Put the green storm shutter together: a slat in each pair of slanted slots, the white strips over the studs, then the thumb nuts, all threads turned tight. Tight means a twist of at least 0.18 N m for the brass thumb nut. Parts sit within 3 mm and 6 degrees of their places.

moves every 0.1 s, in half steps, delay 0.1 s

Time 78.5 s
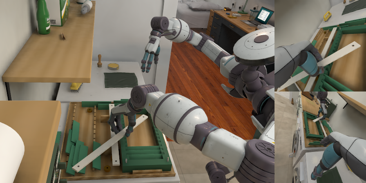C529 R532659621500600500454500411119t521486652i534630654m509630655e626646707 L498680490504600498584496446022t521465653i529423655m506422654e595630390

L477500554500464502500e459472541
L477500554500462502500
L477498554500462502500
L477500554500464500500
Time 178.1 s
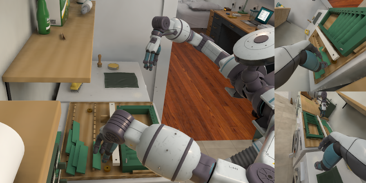C529 R533658621500600500452500412056t521519653i534596654m509596655e627647707 L479681450466594496513500401030t553448651i531393657m505403660e599648386

Lt498444453m502449474
Lt490468472i501489490m501480485
Lt492490492i500498498m500496496
Lt499505507i501508508m500529517
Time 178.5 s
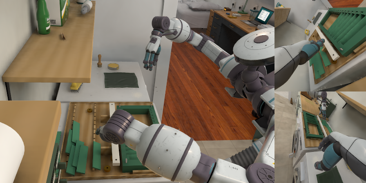C529 R533658621500600500452500412056t521519653i534596654m509596655e627647707 L479681450466594496513500401034t580377595i537328625m506319635e599648386

Lt490514517i502521517m501597515
Lt479521521i503529520m501627469
Lt470521515i503522514m501597429
Lt475515510
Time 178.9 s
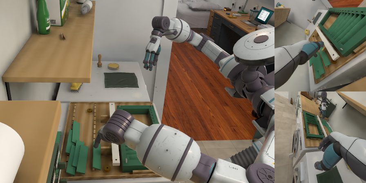C529 R533658621500600500452500412056t521519653i534596654m509596655e627647707 L479681450466594496513500401000t569388610i539346640m507411649e599648386

Lt485505501i500509505
Lt496503500m500499491
Lt499503499
L498510498
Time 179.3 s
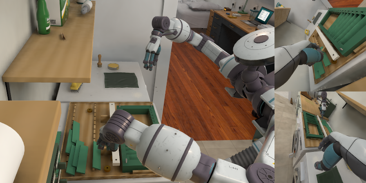C529 R533658621500600500452500412056t521519653i534596654m509596655e627647707 L479681450466594496513500401000t544401617i540362649m507450582e599648386

L497524494500502498500t500502500i500501500
L497538492t500501500
L499546494
L500548498e509512495
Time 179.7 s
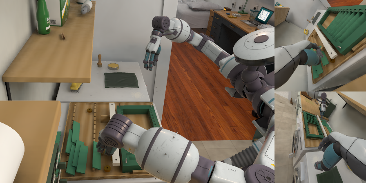C529 R533658621500600500452500412056t521519653i534596654m509596655e627647707 L478685449467594496512500401000t545404617i540364650m507450580e598650386

L500542500
L500532500
L502526500
L500518500
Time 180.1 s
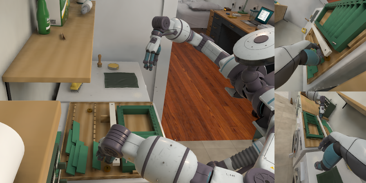C529 R533658621500600500452500412056t521519653i534596654m509596655e627647707 L478694449467594496512500401000t545404617i540364650m507450580e599653385

hold
L500500500
hold
hold
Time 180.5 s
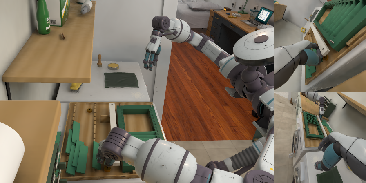C529 R533658621500600500452500412056t521519653i534596654m509596655e627647707 L478697449467594496512500401000t545404617i540364650m507450580e599654385

hold
L500502500
hold
L500502500
L500502500
hold
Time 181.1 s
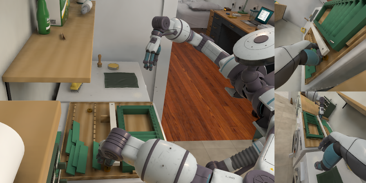C529 R533658621500600500452500412056t521519653i534596654m509596655e627647707 L478697449467594496512500401000t545404617i540364650m507450580e599654385

L500502500
L500502500
L500502500
L500502500
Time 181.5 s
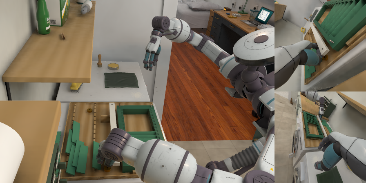C529 R533658621500600500452500412056t521519653i534596654m509596655e627647707 L478698449467594496512500401000t545404617i540364650m507450580e600654385

L500502500
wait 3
L500502500
hold
L500502500
hold
